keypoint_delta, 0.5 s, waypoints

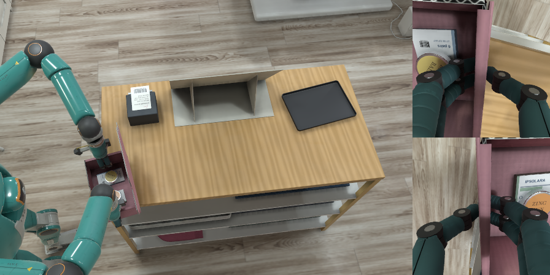R -297 1315 392, -1 100 4, -32 -5 95, 4, tips 0 -9 144, 12 12 146, -12 12 146. L -366 1317 604, 1 100 -4, -31 4 95, 4, tips 0 11 145, 12 -10 146, -12 -10 146. Base. Camera 2203, 1 88 47, 100 -1 0

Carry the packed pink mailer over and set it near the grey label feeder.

R499499500500500503502501495t500519490i500482491m500483492 L499499500502500496499501505t500479489i500518492m500518491 B491581434
